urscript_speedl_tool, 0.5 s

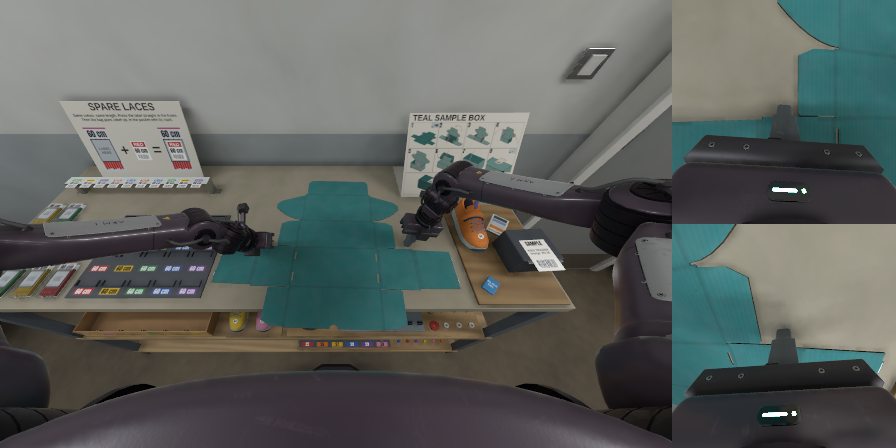R 241 631 411, -18 98 -1, 98 18 -2, 0. L -224 627 409, 18 85 49, 98 -15 -10, 0. Base. Head 0 52. Camera 1495, 0 79 61, 100 0 0

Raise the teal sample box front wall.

speedl(in_tool([0.001, 0.000, 0.000, 0.00, 0.00, -0.04]), a=5) # right
rq_move(255) # right
speedl(in_tool([-0.009, 0.000, -0.006, 0.01, 0.00, -0.03]), a=5) # left
rq_move(255) # left
set_base([0.000, 0.000, 0.000])
set_head([0.00, 0.00])
